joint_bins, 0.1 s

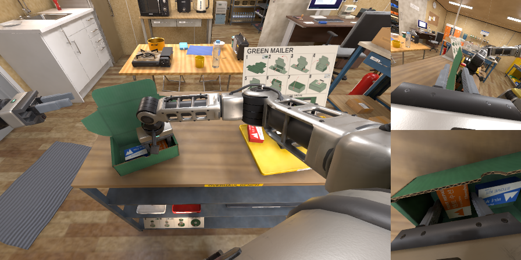R joints 67 18 -86 80 60 -78 64, 503 -48 860, 19 0 -98, 0 100 0, 69. L joints 61 17 -9 30 106 -101 97, 591 158 1079, 0 -100 0, -99 0 11, 30. Torso joints 463. Base. Head -24 47. Camera 113 -32 1336, 62 -28 -73, -41 -91 0

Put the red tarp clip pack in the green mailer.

135 130 129 135 134 122 130 160 128 128 128 128 128 128 127 69 129 128 128 128 128 128
